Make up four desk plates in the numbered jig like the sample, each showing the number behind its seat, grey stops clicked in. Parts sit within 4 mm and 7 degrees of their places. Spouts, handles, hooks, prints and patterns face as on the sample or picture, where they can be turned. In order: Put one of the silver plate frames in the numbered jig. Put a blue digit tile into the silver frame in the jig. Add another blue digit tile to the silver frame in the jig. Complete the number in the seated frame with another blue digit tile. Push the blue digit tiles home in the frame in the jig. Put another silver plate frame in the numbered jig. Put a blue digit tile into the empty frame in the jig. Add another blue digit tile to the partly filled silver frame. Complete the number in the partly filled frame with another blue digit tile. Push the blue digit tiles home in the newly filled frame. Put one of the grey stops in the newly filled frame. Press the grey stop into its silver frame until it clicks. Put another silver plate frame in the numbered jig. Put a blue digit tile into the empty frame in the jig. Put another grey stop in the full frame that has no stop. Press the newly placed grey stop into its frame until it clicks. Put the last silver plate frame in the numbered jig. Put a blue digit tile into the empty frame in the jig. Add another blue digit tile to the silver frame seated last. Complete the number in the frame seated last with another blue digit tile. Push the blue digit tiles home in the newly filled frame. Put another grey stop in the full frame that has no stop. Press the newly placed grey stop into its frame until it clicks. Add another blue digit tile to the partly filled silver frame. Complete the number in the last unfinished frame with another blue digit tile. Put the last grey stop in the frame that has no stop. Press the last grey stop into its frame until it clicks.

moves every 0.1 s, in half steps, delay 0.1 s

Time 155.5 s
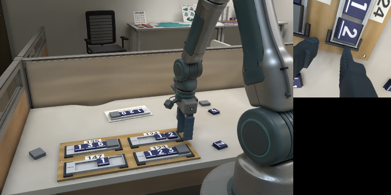C522 R532628473498600509475491596044e553483422

R480502489
R466498489
R458498488
R454498488
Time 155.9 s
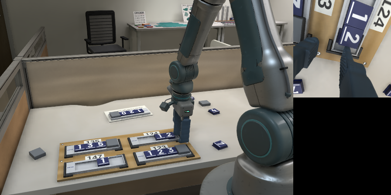C522 R525628471498600509475491596044e549483421

R458498488
R474498491
hold
hold
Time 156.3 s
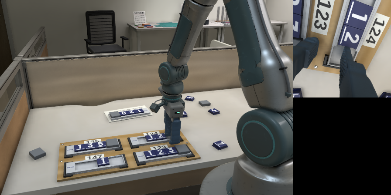C522 R519629469498600509475491596044e546484420

hold
R508482502
R518466507
R525458519502500502500
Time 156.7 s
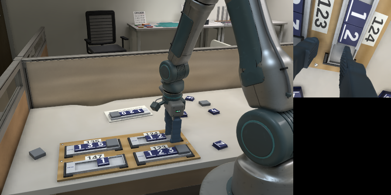C522 R521625470498600509475491596044e549482418

R531460533502498502500
R546468556502494500500
R559478572502492500500
R569488585502492500500
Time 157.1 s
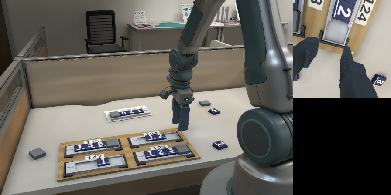C522 R530619482496599510471489595044e555481419

R574492591504492500500
R578496593504492500500
R578498593506492500500
R576500595506492500500
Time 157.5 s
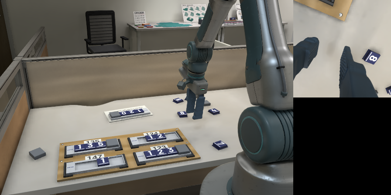C522 R547618502495599512465487593044e562486429

R576500595504492500500
R576504593504492500500
R574510591506492500500
R567518583506492500500
